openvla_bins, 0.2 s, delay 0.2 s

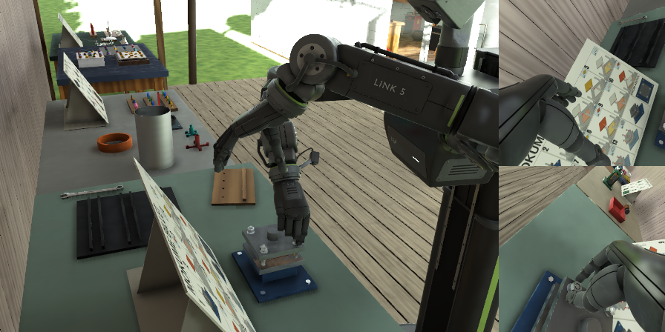R 96 144 913, 0 91 43, 24 41 -88, 8, tips 14 25 105, 13 53 106, 5 38 63, -8 34 56, -18 34 50. L 4 -2 730, 0 91 42, 98 9 -18, 81, tips 13 10 103, 18 -89 104, 3 -90 105, -11 -90 102, -24 -88 86. Base. Camera 619, 0 -91 -42

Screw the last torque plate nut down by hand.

128 128 128 128 128 128 4 125 131 128 131 125 128 128 128 128 128 128 128 128 128 128 128 128 128 128 128 128 255 128 128 128 128 128 128 128 128 128 128 128 128 128 128 128 128 128 128
